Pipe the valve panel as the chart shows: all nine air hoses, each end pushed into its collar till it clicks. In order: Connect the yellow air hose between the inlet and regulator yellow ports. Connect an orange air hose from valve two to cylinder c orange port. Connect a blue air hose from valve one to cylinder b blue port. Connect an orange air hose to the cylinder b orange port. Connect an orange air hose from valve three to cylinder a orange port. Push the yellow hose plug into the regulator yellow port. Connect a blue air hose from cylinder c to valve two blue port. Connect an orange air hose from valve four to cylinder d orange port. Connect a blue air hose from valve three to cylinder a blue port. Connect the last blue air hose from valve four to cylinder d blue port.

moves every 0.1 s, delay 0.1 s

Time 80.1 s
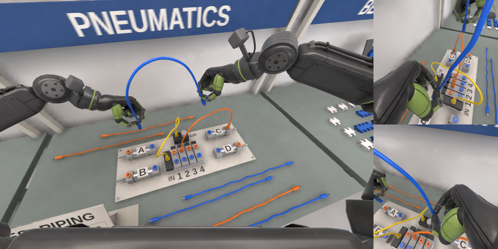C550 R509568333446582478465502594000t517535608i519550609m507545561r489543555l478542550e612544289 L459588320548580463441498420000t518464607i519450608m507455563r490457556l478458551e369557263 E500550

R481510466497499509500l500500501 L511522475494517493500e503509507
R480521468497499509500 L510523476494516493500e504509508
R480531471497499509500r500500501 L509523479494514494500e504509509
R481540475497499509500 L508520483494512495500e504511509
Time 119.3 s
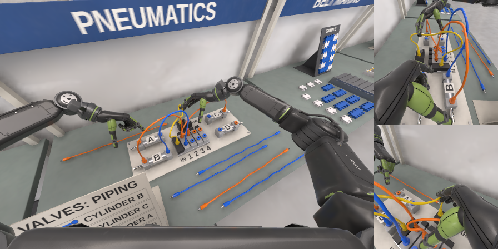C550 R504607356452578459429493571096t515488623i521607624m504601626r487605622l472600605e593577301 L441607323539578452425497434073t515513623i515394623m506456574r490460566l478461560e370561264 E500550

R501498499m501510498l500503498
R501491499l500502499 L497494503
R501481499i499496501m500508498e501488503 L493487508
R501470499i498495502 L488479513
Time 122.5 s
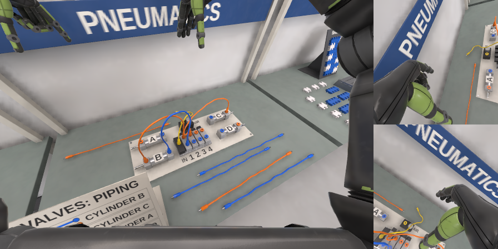C550 R502531359490599494452501587096t515488623i521606624m504606625r487607622l472604602e575518307 L401532350508599488460492409073t515513623i515394623m506456574r490460566l478461560e381530277 E500550

B523486565
B525486568
B524487565
B521488558
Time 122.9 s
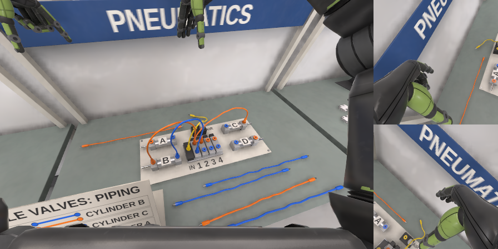C550 R502532359490599493452501587096t515488623i521606624m504606625r487607622l472604602e575518303 L401532350508599487460492409073t515513623i515394623m506456574r490460566l478461560e381530277 E500550

B516491546
L501498496501500500500 B510494530
B504497513
hold
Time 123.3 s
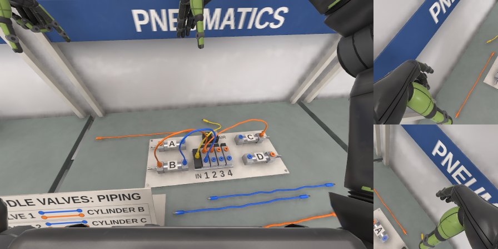C551 R502532358490599493451501587096t515488623i521606624m504606625r487607622l472604602e575518302 L401532349508599488460492409073t515513623i515394623m506456574r490460566l478461560e380530275 E500550

hold
hold
hold
hold
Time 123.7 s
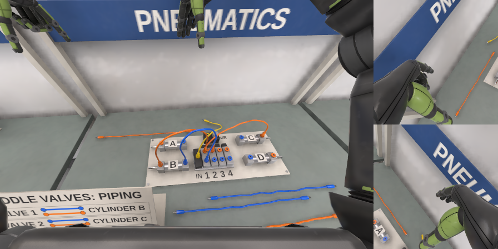C550 R502531359490599494452501587096t515488623i521606624m504606625r487607622l472604602e575518303 L401532349508599488460493409073t515513623i515394623m506456574r490460566l478461560e381530277 E500550

hold
hold
hold
hold
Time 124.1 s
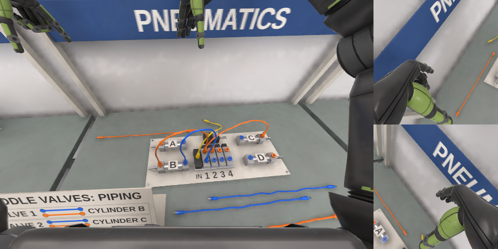C550 R502532359490599493452501587096t515488623i521606624m504606625r487607622l472604602e575518303 L401532349508599488460492409073t515513623i515394623m506456574r490460566l478461560e381530277 E500550

hold
hold
hold
Ri499500500m499493500r500499500
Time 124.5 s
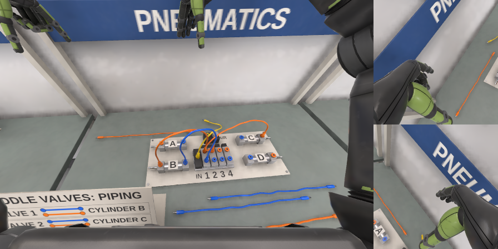C550 R502531359490599493452501587096t515488623i521606624m504606625r487607622l472604602e575518303 L401532349508599488460492409073t515513623i515394623m506456574r490460566l478461560e381530277 E500550

Ri497500500m500470495r500479500l500492504
Ri495500500m501446475r501447486l503464506
Rm502448459r503437456l507439486
Rm501469457r503459447l506446460
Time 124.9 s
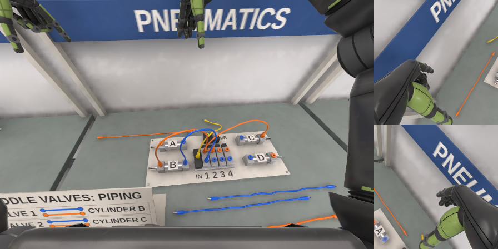C550 R502532359490599493452501587081t515488623i517605624m506562611r488567616l473580609e575518303 L401532349508599488460492409073t515513623i515394623m506456574r490460566l478461560e381530277 E500550

Ri498501499m500490473r502486460l505472455
Rm501498489r500499487l501496473
Rm500500496r500500498l500500491
Rr500500498
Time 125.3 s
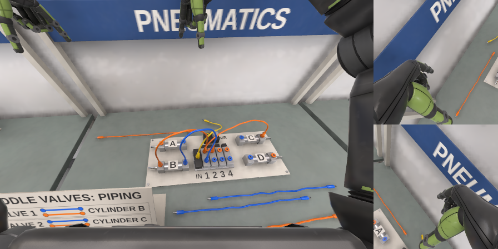C550 R502532359490599493452501587070t515488623i515602625m506543576r490540569l479539564e575518303 L401532349508599488460492409073t515513623i515394623m506456574r490460566l478461560e381530277 E500550

Rm500500499r500500498l500500498
R501500499500500499500t500508501i500493500r500500498l500501497 L501500499500499501500t500486502i500515502
R501504499502502497500t500512501i500489500 L497504499501497504500t500483500i500519498
R500512499503504493500t500514501 L493511499502495507500t500484498i500516496
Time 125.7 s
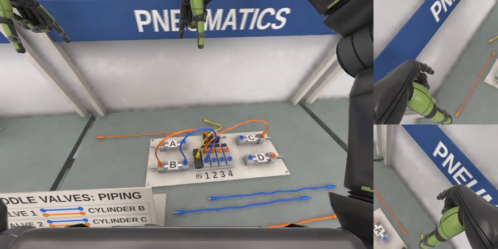C550 R502532359492600494453501588059t515495624i515594626m506544575r490540567l479539560e575518303 L400533350506599489462492408055t515502624i515407625m506456574r490460566l478461560e380531276 E500550

R499521500504505490500t500511497i500490490 L490520499503493510500t500489492i501514483
R498529500504506488500t500511491i501488483 L488528500504492512500t501488484i501511485
R498538501504506486500t501513483i501489484 L486537500503490514500i501510489
R499545501504507485500i501490491e487504505 L485545500502489515500t501489490i501510497
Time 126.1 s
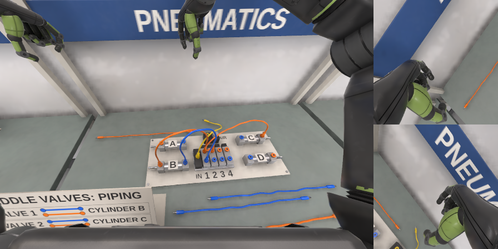C550 R502545360509600500461504592035t516511616i516579610m506544575r490540566l479539560e572518304 L394545350490599493475490404031t516486610i516424608m506456574r490460566l478461560e375537271 E500550

R500550501504507485500t501511491i501490498e486506506 L487549500502490514500t501489496i502512500
R500552500504506486500t500511497i501488500e485510508 L488551500502491514500t501490498i501511500
R500553500503505488500t501510499i501492500e483514510 L490552499501491513500t501491499i501505500
R500554500502504489500t501509499i501494499e482516510 L491553499500492511500t500494500i500503500
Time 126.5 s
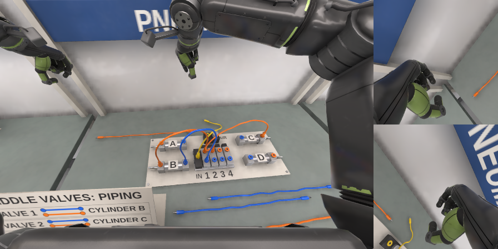C550 R502567361530595503471507595016t517524607i517566608m506543574r490540566l479539560e566522307 L387567351471595492492489401013t517474606i518436608m506456574r490460566l478461560e372544265 E500550

R500555500502503490500 L493554499500492510500t500495500
R500554499502503491500t500505500 L493554499500493509500t500502499i501505498m500500499
R500554499502503492500t499498499i500495499m500500499r500500499l500500499 L494554499499494508500t500505500i500501500m501500500
R500554499501503492500t499495500i500499500m500501500e479525509 L495554499499494508500t500499499i500503499e502509506
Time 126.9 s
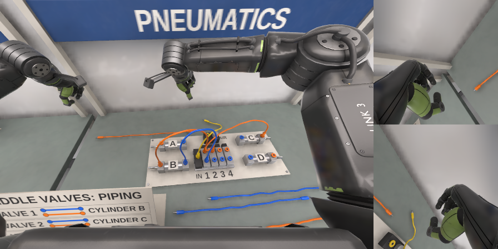C550 R502591362543590503476508597008t517530606i518563607m506543574r490540566l479539560e559531312 L383591351459590487505487401010t517472606i518439607m506456574r490460566l478461560e371550264 E500550

R501555499501502493500t500501499i500497499m500501500e479525507 L497554499499494507500t501489497i501509496m500500498r500499498l501500498
R501555500501502494500t502512496i502491495m500500498r500501498l501500498 L498554499500495506500t500500501i500499500m499500500r500500499l501500500
R501555499501501495500t501504500i500501500m500500501r500500501l501500500 L498554499499495506500t500501501r500500501
R501552499501501495500t500498501i499503502m500500501r500500501 L498552499499496505500t500503502r500500501l500500501
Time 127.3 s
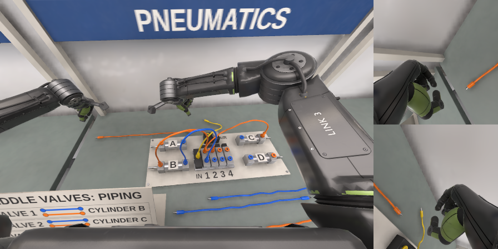C550 R502615362552585502480510598000t518535604i519557605m506544573r490540565l479539558e551543314 L381614351452586481514487402007t517470606i518440607m506456573r490460565l479461559e372555269 E500550

R501548499501501496500t500496502e486539503 L499548498500497504500m500500501
R500541499t500499501l500500501e492542501 L499541498500497503500t500499500e504508506
R501532498501500499500i500501500e497538499 L500531498500498502500
R501522498e498529498 L501521499500499502500
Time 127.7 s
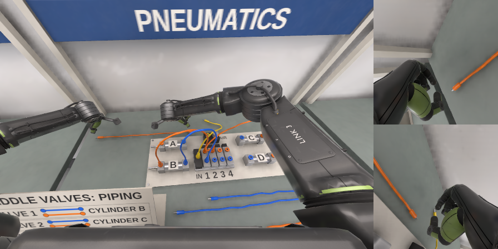C550 R503632362555583502482510598007t518531606i518562608m506544574r490540566l479539559e548556315 L380632350449583479519487403007t518469606i518438607m506456574r490460566l479461560e375560272 E500550

R501510498e498516498 L502510499
R501502499500500500500
hold
hold
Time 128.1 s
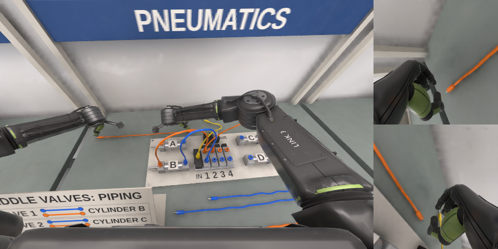C550 R502636362556583502482510598007t518532606i518563608m506544574r490540566l479539560e547563314 L380636351448583479519487403007t518469606i518438607m506456574r490460566l479461560e376561275 E500550

hold
hold
hold
L501497499
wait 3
R501507499500503500500e495511498 L501507499500499500500
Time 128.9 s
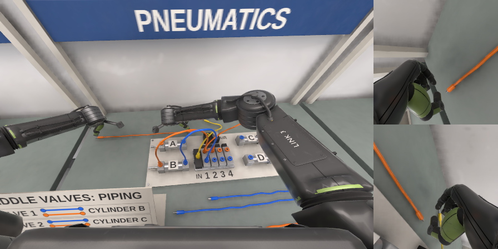C550 R502636362556583502482510598007t518532606i518563608m506544574r490540566l479539560e547563314 L380636351448583479519487403007t518469606i518438607m506456574r490460566l479461560e376561275 E500550

R501516499500505500500e494524495 L502517499500497500500
R501523498500506500500e493533493 L503524499500497500500
R501525499500506500500e492535491 L503526499500497500500
R501524498e493531491 L502524498
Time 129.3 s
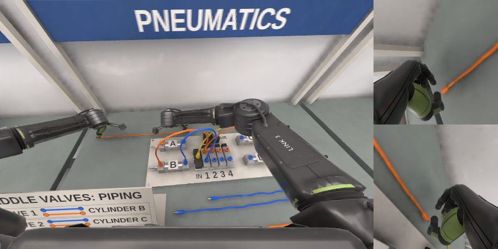C550 R503644361556583497489511599007t518532606i518563608m506544574r490540566l479539560e545575312 L380644351449583476523487404007t518469606i518438607m506456574r490460566l479461560e378565278 E500550

R501519498501501500500e495523492 L502518498
R501509498e496513495 L501508499
R501502499 L501502499
hold
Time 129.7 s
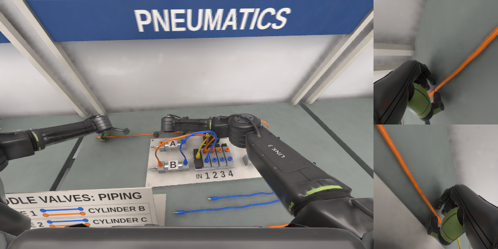C550 R503651361556583497491510599007t518532606i518563607m506544574r490540566l479539560e544582310 L380650351449583476524487404007t518469606i518438607m506456574r490460566l479461560e379567279 E500550

Li500499501
Rt499505500i500496501 Lt500495500i500504501
hold
Rt500504500i501496500
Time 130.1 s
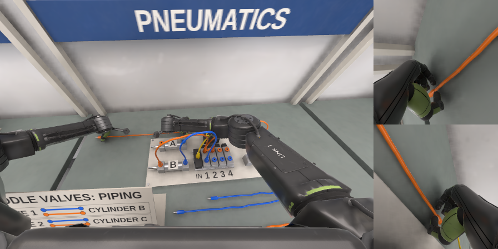C550 R503651362556583497491510599002t517535606i518560608m506544574r490540566l479539560e544581310 L380650351449583477524487404003t518466606i518440608m506456574r490460566l479461560e379567280 E500550

Ri501495500 Lt500498500i501505500
Ri501495500
Rt500501500i500495500 Lt500499500i501505500
Rt500497500i500495500 Lt500503500i500504501
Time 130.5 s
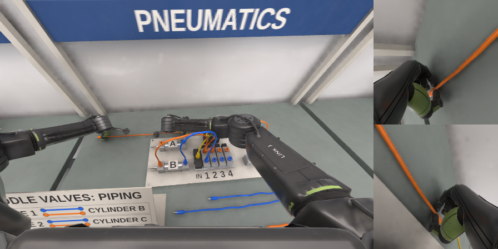C550 R503651362556583497491510599000t518536606i519555608m506544574r490540566l479539560e544581310 L380650351449583477524487404000t518464606i519444607m506456574r490460566l479461560e379567280 E500550

Ri500495500 Li500504501
Rt500497500i501495499 Lt500503500i500504500
Ri501495499 Li501504500
Rt500501499i500499499 Li501504499
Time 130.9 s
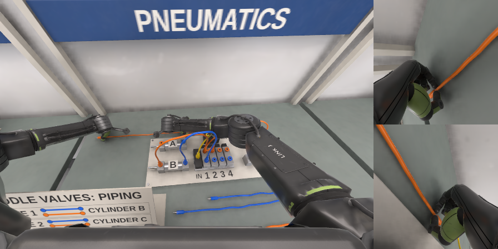C550 R503651362556583497491510599000t518533607i519551608m506544574r490540566l479539560e544581310 L380650351449583476524487404000t518467607i519448608m506456574r490460566l479461560e379567280 E500550

Rt501511495i502492495m500500498r500500498l500500499 Li501504499
Rt502520489i504485488m500500497r500500497l500500497 Lt500495498i500503498
Rt503524484i505480483m500500497 Lt501485493i502511493m500500497r500500498l500500498
Rt503524484m500500497r500500497l501500497 Lt503477486i504518486r500500497
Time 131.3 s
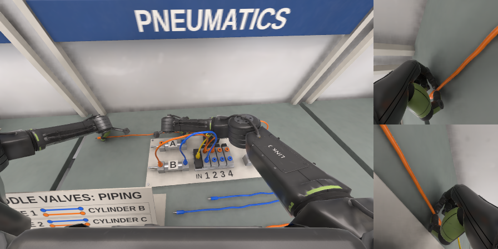C550 R503651362556583497491510599000t518536606i519551607m506544572r490540564l479539557e544582310 L380650351449583476524487404000t518466606i519450607m506456574r490460566l479461559e379567280 E500550

Ri505479483m500500497r500500497l501501498 L501499498t503476484i505520484m500500497l501500497
R501498498m500500497l501501498 L501498498500500499500t503476483i505521483m500500497r500500497
R500494498500501502500m500500497r500500497l500500498e503504499 L501494498500500498500t503475483m500500497r500500497l501499497
R500485499500501504500t503524483i505478481m500500497l500500498e509503499 L502485498501499496500i505521482m500500497
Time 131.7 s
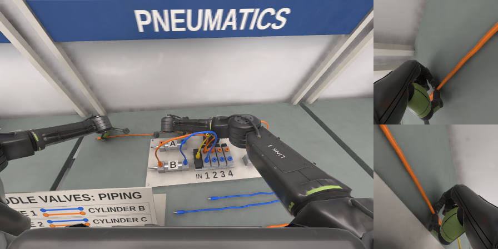C550 R503650361555583497491510599000t518536606i519551608m506544568r490540561l479540555e545582310 L381650350450583476524487404000t518465607i519450607m506456570r490460562l479460556e379567279 E500550

R500475499500501507500t503522485i505480483m500500497r500501497l500500498 L503474499502499494500t503477485i505520484m500500497r500500497l500500498
R500463499500501510500t502519489i504483488m500500497r500501497l500501498 L504463500503499491500t502480488i504517487m500500497l500500498
R498455498499501512500t501514492i503487491m500500497l500501498 L505454500504499489500t501484491i503513490m500500497r500499497l500500498
R497448499499501514500t501515492m500500497r500501498l500501498e521476507 L506447500505499487500t501485492i503513491m500500497r500499497l500499498
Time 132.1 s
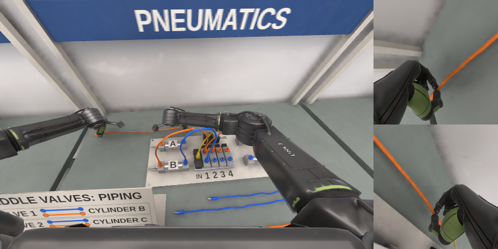C550 R501636361544590496491509599000t518536607i519551608m507544564r490541557l479541552e554578311 L382636351461590479523488404000t518465608i519450608m506456566r490460559l479460553e374561272 E500550

R497444499499501515500t502517490i504484488m500501498e521472507 L507444500504500486500i503512491m500500497l500499498
R497443499500500515500t502520488i504482486r499501499l500501499e520474505 L507442500504500486500t502484491i503514490m500499498r500499498
R497444499499500514500t503522486i505480484r499502499e517479502 L508443500504501486500t502481488i504516487l500499499
R497444499499500515500t503524483i505479481e514480501 L509443501504501486500t502480487i504517486m500499499r499498499
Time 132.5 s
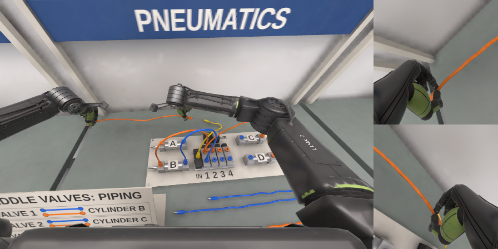C550 R499616361525597496490507599000t518536607i519551608m507545562r490542556l478542551e561569314 L385615351478596485521490403000t518465608i519450608m506455563r490459556l478459551e371556265 E500550

R497444499499500515500t503522485i505480483 L509444501504502485500t502484491i503513490l500499499
R498445499499500515500t502518489i504484487m500501499r500501499l500500499 L509444500504503485500t501484490i503514489
R498444499499499515500t501513492i503487491 L509444499503503485500t502485492i503512491
R498444498499498515500i503488491 L511444500503504485500
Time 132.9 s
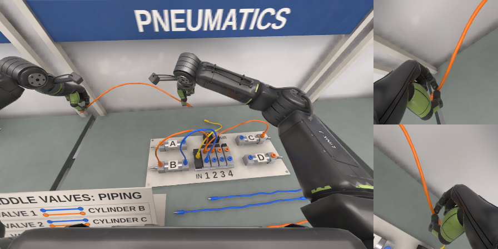C550 R496589361501600494488506599000t518536607i519551608m507546562r490543555l478542550e568560314 L390589352503600492515492401000t518465608i519450608m506455562r490457556l478458550e369551260 E500550

R499445499499498515500m500499500l500500501 L512445500503506485500
R499447499498498516500m500499501r500500501e507484499 L513446500503507485500
R500448499498497516500t501513493 L514447500502508484500e504487510
R501449500498496516500 L515449500501510484500
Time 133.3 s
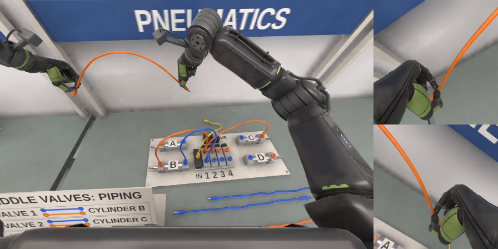C550 R494569361481598492484505599000t518536607i519551608m507545562r490543555l477542551e571555313 L395569353522597495505494400000t518465608i519450609m506455562r490457556l478458550e369549261 E500550

R501454500498496515500l501500500e499495500 L516454499501511485500
R503462500498496513500 L515462499500511487500
R503471499498496510500 L513470499500510490500
R503479499499497508500 L511478499500508492500
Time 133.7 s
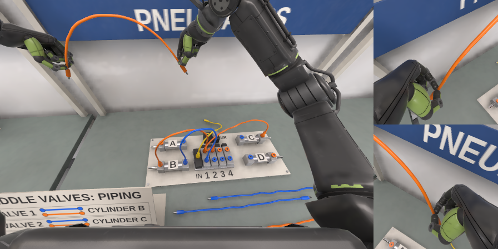C550 R494549361461591487476503597000t518536607i519551608m507545562r490543556l478542551e572551313 L403549352542590490486496401000t518465608i519450609m506455562r490457556l478458550e373543268 E500550

R502486499499498506500 L509486498499506495500
L505493498499503497500
L502497498500501499500
hold
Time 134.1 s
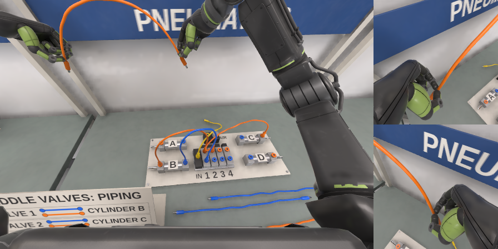C550 R494546361456589486474503597000t518536607i519551608m507545562r490543556l478542551e573550313 L405545352546588487480496402000t518465608i519450609m506455562r490457556l478458550e374542270 E500550

R501499498
hold
hold
L502499499
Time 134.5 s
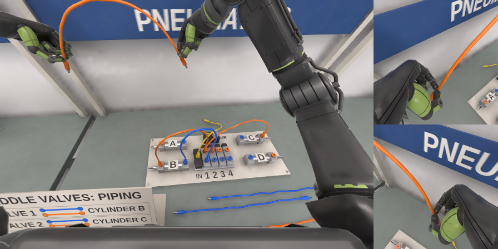C550 R494546361456589486474503597000t518536607i519551608m507545562r490543556l478542551e573550313 L405546352546588487480496402000t518465608i519450609m506455562r490457556l478458550e374542270 E500550

R502499499
hold
hold
hold
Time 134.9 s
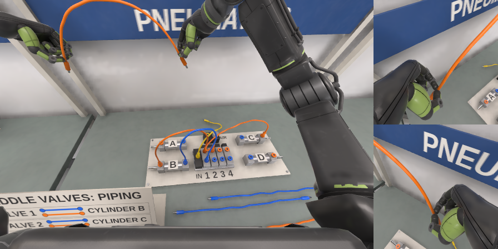C550 R494546361456589486474503597000t518536607i519551608m507545562r490543556l478542551e573550313 L405546352546588487480496402000t518465608i519450609m506455562r490457556l478458550e374542270 E500550

B498501495
B493504483
B486508467
B480511453
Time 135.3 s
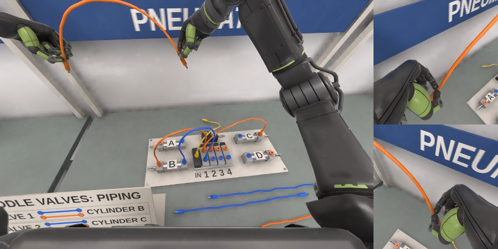C551 R494546361456589486474503597000t518536607i519551608m507545562r490543556l478542551e572550313 L405546352546588487480496402000t518465608i519450609m506455562r490457556l478458550e374542268 E500550

Lt501485491 B475514441
B472516433
B471518429
B471518428
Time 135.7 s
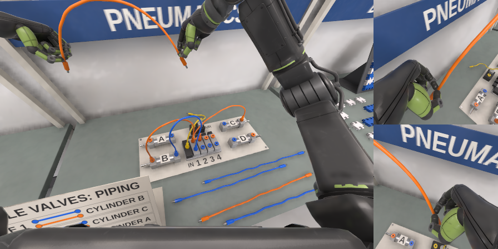C550 R494545361456589486474503597000t518536607i519551608m507545562r490543556l478542551e571550317 L404545352546588487480496402000t518465608i519450608m506455562r490457556l478458550e373542268 E500550

L501500501 B472517431
R501500500 B474515437
B478513447
B484509460
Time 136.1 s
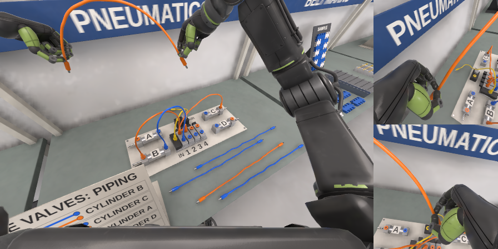C550 R494546361456589486474503597000t518536607i519551608m507545562r490543556l478542551e573551313 L405546352546588487480496402000t518465608i519450608m506455562r490457556l478458550e374542271 E500550

B490506475
hold
hold
hold
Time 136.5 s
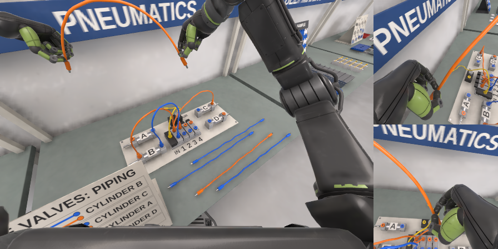C550 R494546362456589486474503597000t518536607i519551608m507545562r490543556l478542551e573551313 L405546353546588487480496402000t518465608i519450608m506455562r490457556l478458550e374542271 E500550

hold
hold
hold
hold
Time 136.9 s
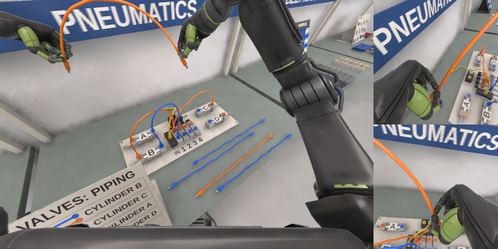C550 R494546361456589486474503597000t518536607i519551608m507545562r490543556l478542551e573551313 L405546352546588487480496402000t518465608i519450608m506455562r490457556l478458550e374542270 E500550

hold
hold
hold
hold
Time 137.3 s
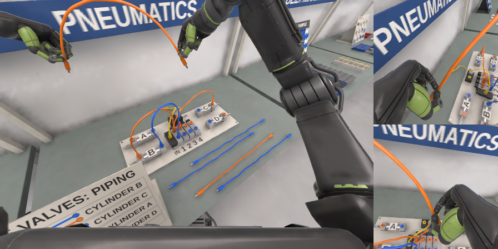C550 R494546361456589486474503597000t518536607i519551608m507545562r490543556l478542551e573550313 L405546352546588487480496402000t518465608i519450608m506455562r490457556l478458550e374542270 E500550

hold
R502502498500499502500 L504506497500503498500
R503506499499498504500 L507515498500506496500
R503511500498497506500 L510525498499508494500
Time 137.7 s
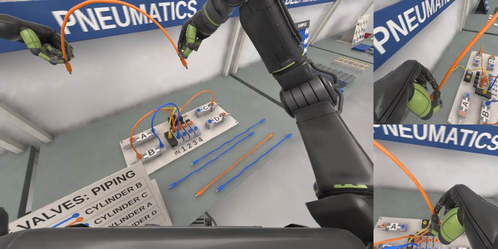C550 R494547361455588485473502596000t518536607i519551608m507545562r490543556l478542551e573551313 L406548352547587486477497403000t518465608i519450608m506455562r490457556l478458550e374543270 E500550

R503516500498496508500 L513531498498510493500
R504523500498496509500 L515538496497511491500
R505528500498496510500 L517542495497512490500
R505534500497495510500 L518544493497513490500
